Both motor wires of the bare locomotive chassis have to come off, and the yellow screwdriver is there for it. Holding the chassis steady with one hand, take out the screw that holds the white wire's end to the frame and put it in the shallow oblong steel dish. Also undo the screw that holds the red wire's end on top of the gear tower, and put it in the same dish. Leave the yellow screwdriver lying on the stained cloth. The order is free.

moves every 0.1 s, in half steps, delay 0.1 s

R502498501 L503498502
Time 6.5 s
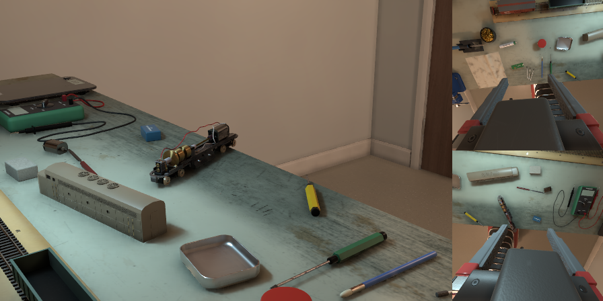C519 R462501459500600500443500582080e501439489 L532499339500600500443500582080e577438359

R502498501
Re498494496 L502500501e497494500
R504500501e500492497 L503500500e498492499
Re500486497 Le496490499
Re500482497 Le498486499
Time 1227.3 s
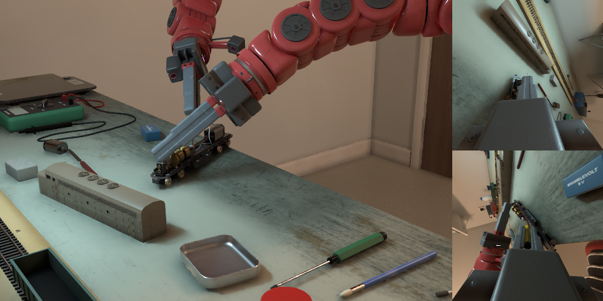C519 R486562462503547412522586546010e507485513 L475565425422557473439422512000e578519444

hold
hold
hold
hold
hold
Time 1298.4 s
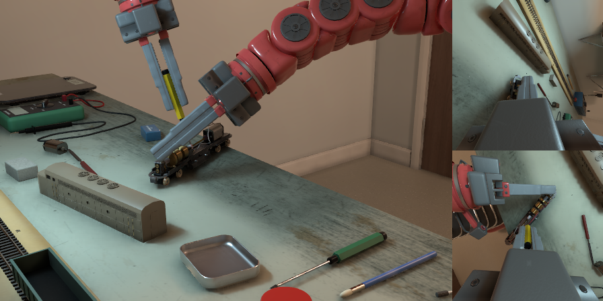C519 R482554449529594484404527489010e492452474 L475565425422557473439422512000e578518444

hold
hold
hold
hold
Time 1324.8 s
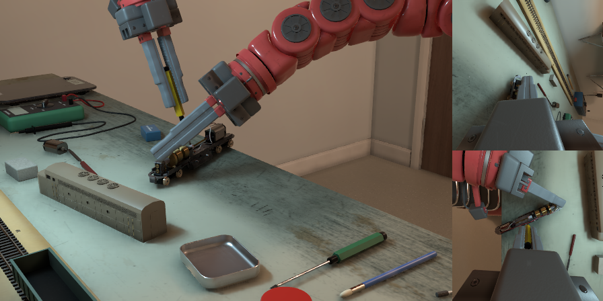C519 R481553449527595485416516447010e496457481 L475565425422557473439422512000e578519444

R504498498520568490500
R504498498528596487500
R502496497528600487500
R503496500521574489500
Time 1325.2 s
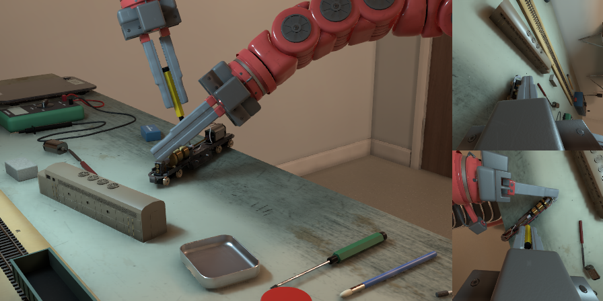C519 R481554449527595485405524483010e495455478 L475565425422557473439422512000e578519444

hold
hold
hold
hold
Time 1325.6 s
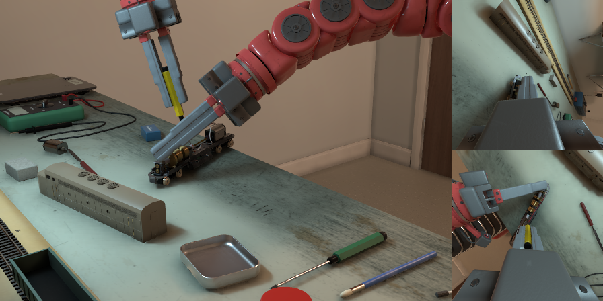C519 R481553449527595485404528508010e494452475 L475565425422557473439422512000e578519444

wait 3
R501498498
Re501510506
Re504512511
Re506512512
R503496500499500502500e504510511
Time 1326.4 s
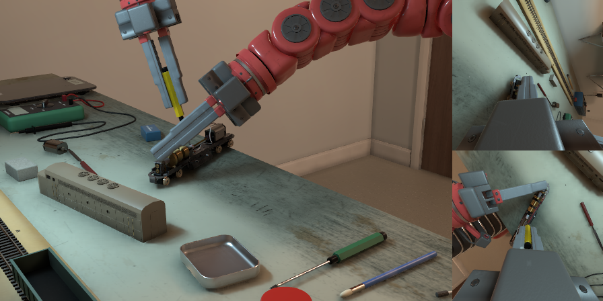C519 R481554449527595486404528508010e494453476 L475565425422557473439422512000e578519444

Re502508507
hold
hold
hold
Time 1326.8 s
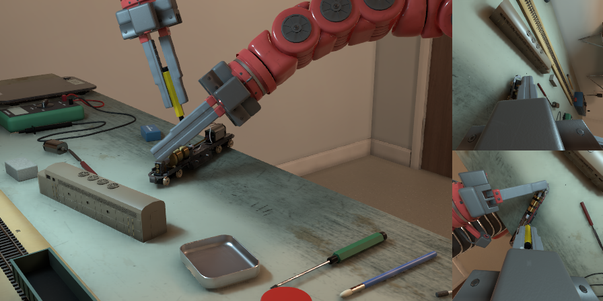C519 R481553449526595485404528508010e495453477 L475565425422557473439422512000e578519444

R504496498499496502500
R505498497499492502500
R507498498498488503500
R504500498496486502500
R503500500496486502500
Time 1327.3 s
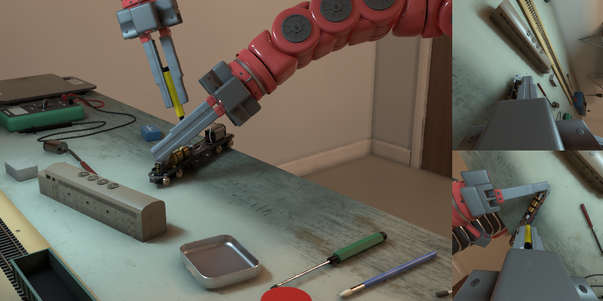C519 R482554448526595485404527505010e495453477 L475565425422557473439422512000e578519444

R503500500496488502500
R504500501497490500500
R506498499499492502500
hold
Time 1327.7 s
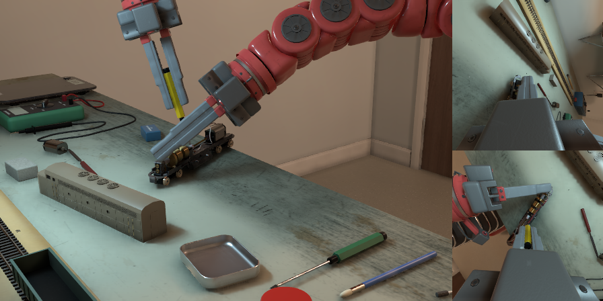C519 R482554448526595485404526497010e495454478 L475565425422557473439422512000e578519444

hold
hold
R504498498
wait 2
R506498499
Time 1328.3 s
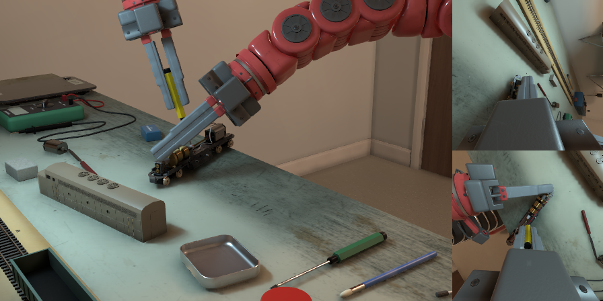C519 R482554448526595486404526495010e496454477 L475565425422557473439422512000e578519444

hold
hold
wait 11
R501498498
hold
